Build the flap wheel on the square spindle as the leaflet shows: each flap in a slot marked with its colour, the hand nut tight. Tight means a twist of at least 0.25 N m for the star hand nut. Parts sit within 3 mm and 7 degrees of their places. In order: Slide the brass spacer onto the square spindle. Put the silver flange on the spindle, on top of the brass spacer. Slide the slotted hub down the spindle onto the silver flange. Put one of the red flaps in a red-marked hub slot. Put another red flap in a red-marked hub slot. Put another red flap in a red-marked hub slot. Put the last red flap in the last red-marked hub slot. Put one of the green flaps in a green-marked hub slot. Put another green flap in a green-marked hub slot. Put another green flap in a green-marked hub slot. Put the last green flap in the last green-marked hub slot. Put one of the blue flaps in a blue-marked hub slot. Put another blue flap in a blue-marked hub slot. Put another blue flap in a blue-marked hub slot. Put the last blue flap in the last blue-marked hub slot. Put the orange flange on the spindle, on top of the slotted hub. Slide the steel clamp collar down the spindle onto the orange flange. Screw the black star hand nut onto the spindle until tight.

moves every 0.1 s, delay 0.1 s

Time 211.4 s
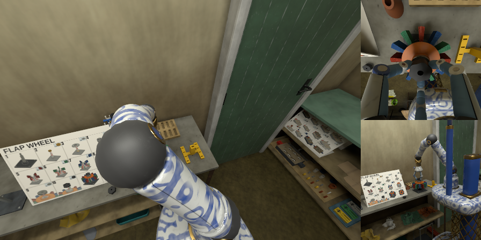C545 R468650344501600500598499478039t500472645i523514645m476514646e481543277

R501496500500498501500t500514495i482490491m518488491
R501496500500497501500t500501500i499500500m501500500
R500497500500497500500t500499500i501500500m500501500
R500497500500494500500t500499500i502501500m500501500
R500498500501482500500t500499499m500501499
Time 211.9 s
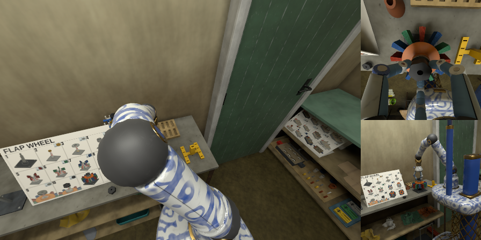C545 R467649345500600500598500481043t500470646i524515646m474514646e482543277

R501499500501469500500t500498499i502500499m499501499
R501500499500458500500t500494500i505502500m495503500
R500500500500451500500t500493501i506503501m494504501
R500500500500447500500t500496501m496503501
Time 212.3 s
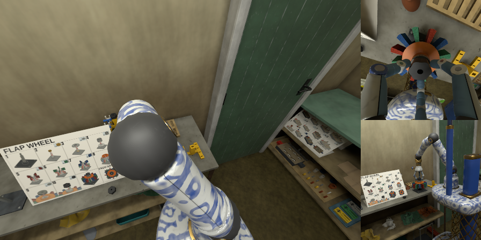C545 R468649345500600500598500522048t500467645i527516646m472516646e486541279

R500500500500446500500t500500501e511496507
R500499500500447500500
R500499499501447500500t500501500
R500500500501447500500
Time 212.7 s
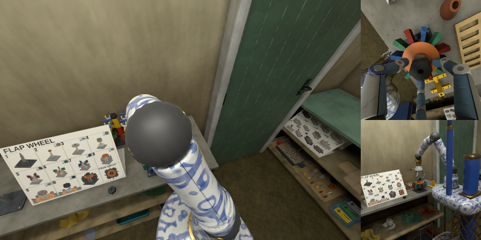C545 R467649345500600500554500584057t500464647i531518647m469519647e491539283

R500500500500447500500
R500500500500447500500
R501500500500447500500
R501499500500447500500
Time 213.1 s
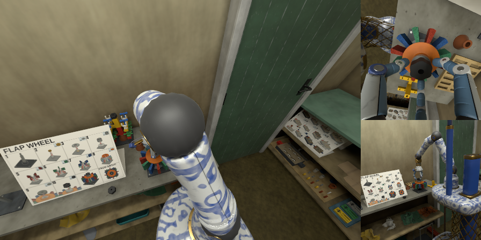C545 R467649344500600500480500598057t500464646i531518647m469519647e496537286

R500499500500447500500
R500500500501446500500e504499502
R500500499501446500500
R500500499501447499500
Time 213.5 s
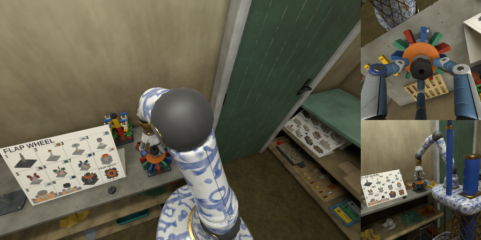C545 R467649344500600500417500555057t500464646i531518647m469519647e499537288

R500500500500447499500
R500500501500447500500
R500500500500447500500
R500499500501446500500
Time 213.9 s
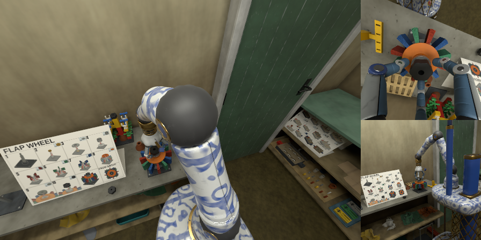C545 R467649344500600500402500481057t500464646i531518647m469519647e501536289

R500499500501447500500t500502500i498498500m503498500
R500500500500453500500t500508500i496497500m507495500
R500500499500462500500t500510500i496497500m504497500
R500500500500479500500t500504500i495498500m505497500
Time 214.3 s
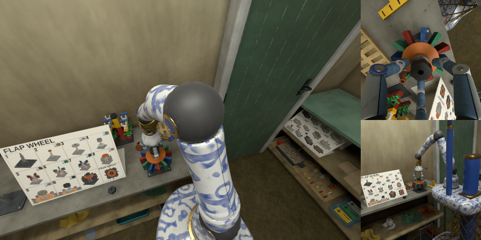C545 R467649344500600500441500419051t500467646i530517647m471517647e504536291

R500500500500497500500t500499500i495498500m501500500
R500500500500517500500i495498500
R500500500500532500500t500513496i487493495m515492494
R500500500500544500500t500524490i474485485m528484485e493500495
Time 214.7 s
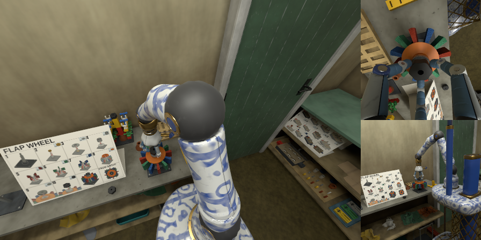C545 R467649344500600500448500414045t500469647i525515647m473516647e504536291

R501500500500551500500t500531485i466481476m536478476
R500499500499554500500t500528486
R500499500499555500500i467482478m534478477
R500499500500555500500t500526487m533478478
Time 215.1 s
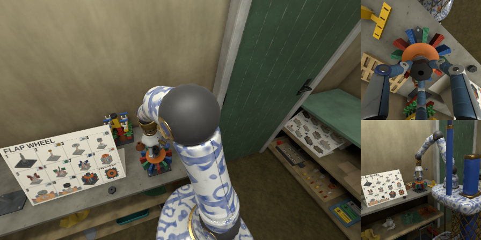C545 R468649344500600500405500468039t500474646i523513646m476516646e502536290

R501499500500555500500i468483480m532479479
R501499501500555501500
R501499501499555501500e493502494
R501499501499555501500
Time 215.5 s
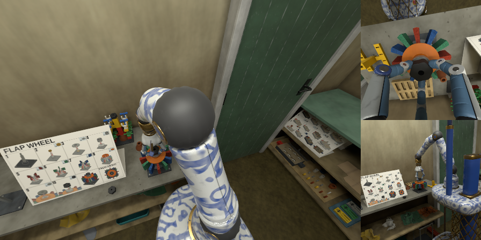C545 R467649344500600500411500546039t500474646i524513646m476516646e500537288

R501499501500555500500t500525488i468484480m530478480
R502499501500555500500
R502499501500555500500
R502499501499555500500e490502493
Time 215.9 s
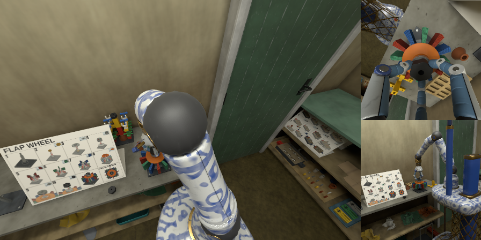C545 R467649344500600500471500596039t500474646i524513646m477516646e496537286

R502499501499555500500
R502499501500555500500i467485480
R503499500500555500500
R503499500500555500500e488504490
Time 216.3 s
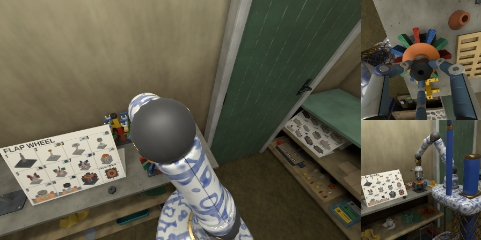C545 R467649344500600500549500587039t500473646i524513646m477515646e492538283

R503499500500556500500
R503499500500556500500i467486480m529479481
R503499500500555500500
R502499500500554500500
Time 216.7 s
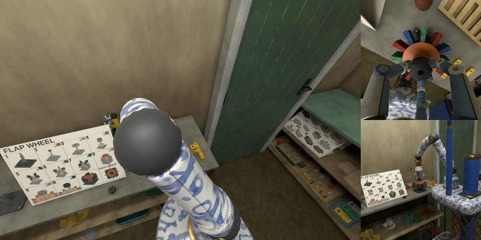C545 R467649345500600500597500525039t500473646i524513646m476515646e486541280

R502499499499555500500m530480481e480511488
R502499499499555500500
R502499500500554500500
R502499500500548499500
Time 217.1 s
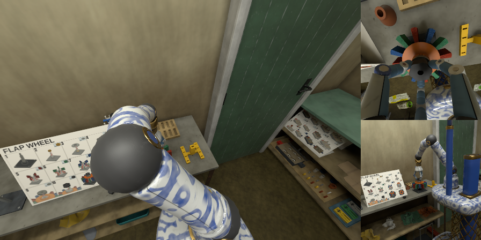C545 R468649345500600500585500448039t500473646i523513646m476514646e479545275

R502499499499540499500
R501499500500524500500
Rt500526487i469485481
hold
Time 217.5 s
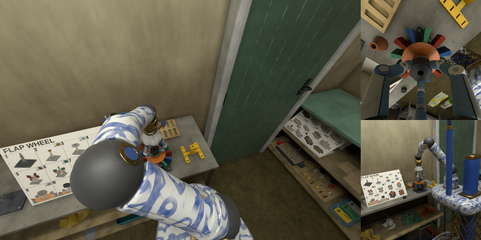C545 R468649345500600500544500410039t500473646i522514646m475514646e472549272

hold
R501498500500498500500t500514495i483492493m517490493
R501498500500497500500t500499500i500499500m501500500
R501499499500497500500i501500500m499500500
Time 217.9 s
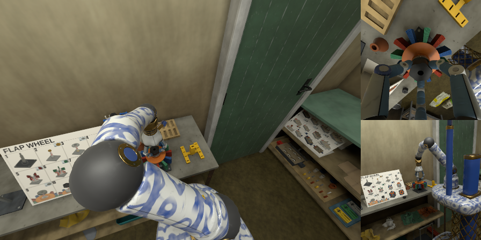C545 R468649345500600500545500410039t500473646i522514646m475514646e472549272

R501499499500494499500t500498500i502500500m500501500
R500499500500482499500t500499500i502501500m500501500
R500499500500468500500t500498500i502501500m499502500
R501500500500456500500t500494500i506503500m496504500
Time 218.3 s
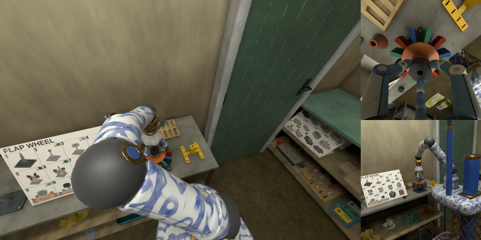C545 R468649345500600500556500417045t500470646i525515646m472515647e474548273

R501500500500449500500t500493500i506503500
R500499500500445500500t500496500m497502500
R499499499501445500500e517490509
R500500500501445500500
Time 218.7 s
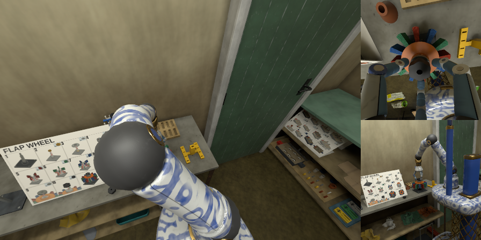C545 R468649345500600500596500473057t500463647i530518646m468519647e482543277

R500500499500445500500
R500499500500445500500
R500499500500445500500
R500500500500445500500
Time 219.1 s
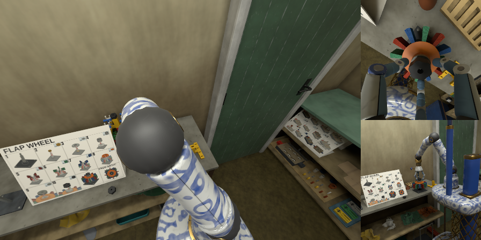C545 R468649344500600500586500551057t500463647i531518646m468519647e488540281

R500500500500445500500
R500499500500445500500
R500499500500445500500e508498505
R500500500500445500500
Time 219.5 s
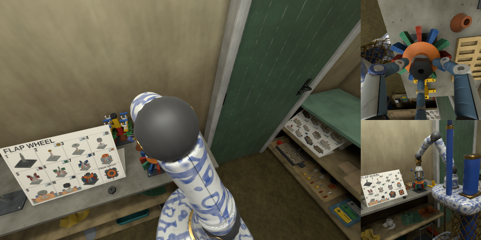C545 R468649344501600500522500598057t500463647i531518646m468519647e494538285

R500500500500445500500
R500500500500445500500
R500500500500445500500
R500500500500445500500
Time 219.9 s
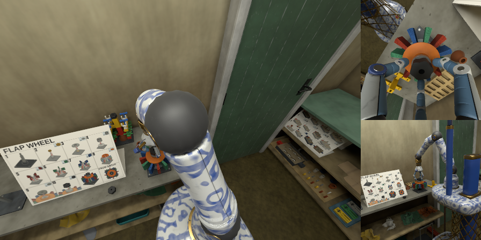C545 R467649344500600500445500583057t500463647i531518646m468519647e497537287

R500500500500445500500
R500500500501445500500
R500499500501445500500
R500499500500445500500e503499502
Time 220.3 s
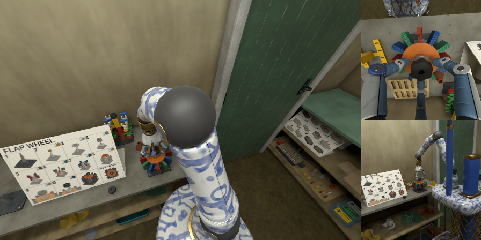C545 R468649344500600500402500518057t500463647i531518646m468519647e501536289

R500500500500445500500
R500500499500445500500
R500500500501446500500t500503500i498499500m503498500
R500500500501452500500t500508500i493496500m508495500
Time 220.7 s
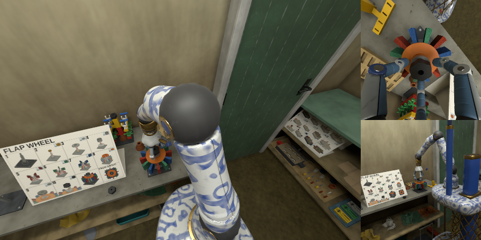C545 R468649344500600500419500442057t500463647i531518646m468519647e503536290

R500500500500461500500t500503500i497498500m504498499
R500500500500478500500t500512496i485491495m516491494
R500500500500496500500t500503500i498498500m501500500
R501500500500516500500t500499500i500500501m501500500
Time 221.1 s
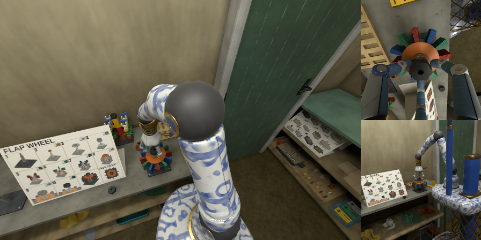C545 R467649344500600500462500408044t500470646i525515646m474515646e504536292

R501499500500532500500t500510497i486492495m515492494
R500500500500545500500t500522491i472484485m529483485
R500500500500552500500t500528486i466481477m535478477
R500499500499555500500t500526487e493501494
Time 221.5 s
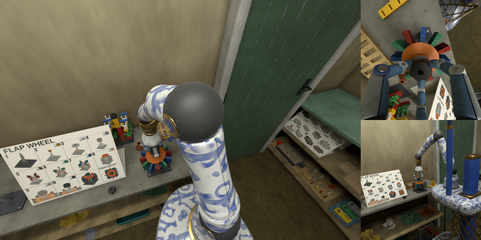C545 R467649344500600500429500430040t500472645i524513646m476516646e503536291

R501499500499555500500m532478478
R501499500500555500500
R501499501500555500500i466483478
R501499501499555501500
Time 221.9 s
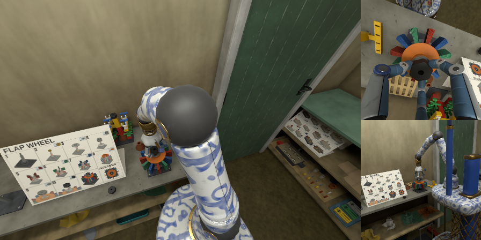C545 R467649344500600500400500502039t500473645i524512646m477516646e501536289

R501499501499556501500
R501499501500556500500e491501494
R501499501500555500500
R501499501500555500500
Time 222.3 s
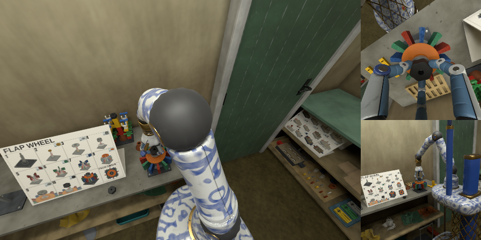C545 R467649344500600500433500574039t500473645i524512646m477516646e498537287

R502499501499555500500
R502499501499555500500
R502499500500556500500e490503492
R502499500500556500500i465485478m530477479
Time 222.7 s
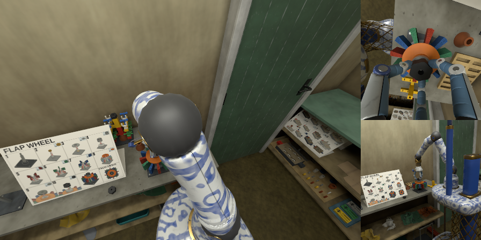C545 R467650344500600499506501600039t500473645i524512646m477516645e495538285

R502499500500555500500
R502499500500555500500
R502499500500555500500e487505490
R502499500500555500500
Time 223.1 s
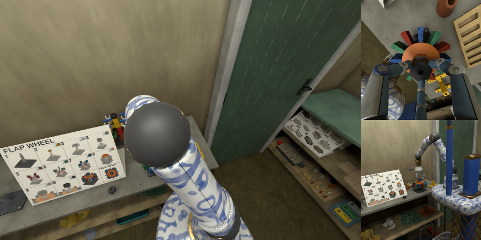C545 R467650345500600500576500564039t500473645i524512646m477515645e490539282

R502499500500556500500
R502499500500556500500
R501499500500555500500e480510488
R501499500500555500500
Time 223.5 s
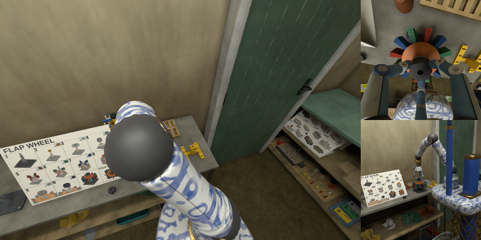C545 R467649345500600500599500489039t500472645i523512645m476514645e483542278

R501499500500554500500
R501499500500548500500
R501499500500540500500
R501498500500524500500
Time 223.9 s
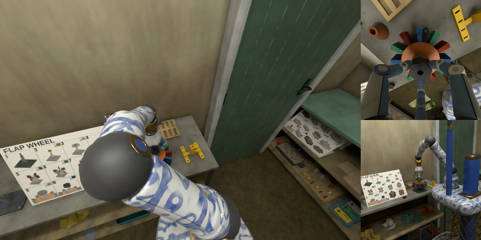C545 R468650345500600500564500423039t500472645i522513645m475514646e475547274

hold
Ri468484479m533479478
hold
Rt500520491i475487486m526483485
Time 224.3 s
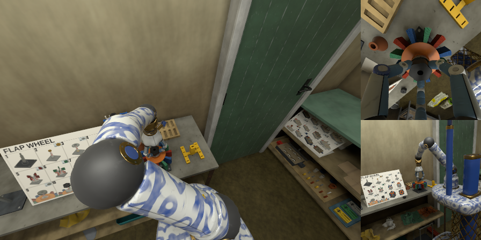C545 R468650345500600500547500411039t500472645i522513645m475514646e473549273

R500498500500499500500t500507498i491495497m510494497
R500498500500497500500t500499500i501500500m500500501
R500499500500496500500t500499500i501500500m499500500
R500499500500494500500t500499499i501501499m499501499
R500500500500482500500t500498499i501501499m499501499
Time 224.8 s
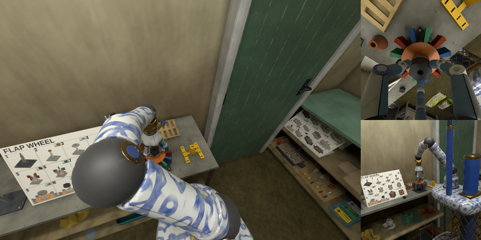C545 R468649345500600500550500413044t500470646i524514646m473515647e473549273

R500500500500468500500t500495500i505503500m497502500
R501499500501456500500t500493501i507503500m496503500
R500499500501449500500i506503501e518489508
R500500500500446500500t500498501
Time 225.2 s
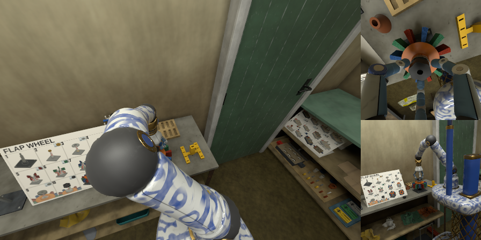C545 R468649345500600500586500449054t500464646i529517646m470517646e478545275

R500500500500445500500
R500499500501445500500
R500499500501445500500
R500500500500445500500
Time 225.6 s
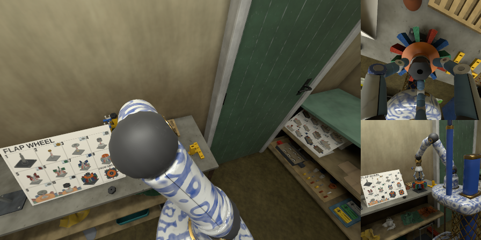C545 R467649345500600500597500526057t500463646i531519646m468518646e485541279

R500500500500445500500
R500499500500445500500
R501499499500445500500e509497506
R500500500500445500500
